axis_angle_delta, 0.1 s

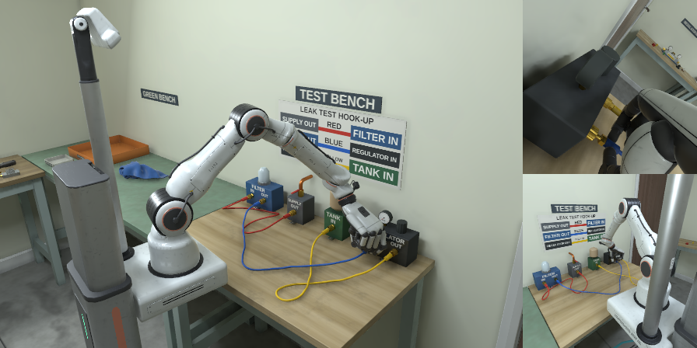R 676 -243 38, -5 1 -100, 15 -99 -1, 0, tips 23 52 154, 26 82 156, 9 64 89, -15 61 80, -31 60 72. Base. Camera -394 -1084 874, 55 75 -37, 80 -60 -3

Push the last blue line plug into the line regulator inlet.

position: 0.8 0.2 0.2; rotation: -0.15 0.99 -0.07 0.1; thumb: 0.3 1.5 -0.7; index: 0.2 -1.5 -0.8; middle: 0.0 0.0 0.0; ring: 0.0 0.0 0.0; little: 0.1 0.0 0.0
base: 0.0 0.0 0.0
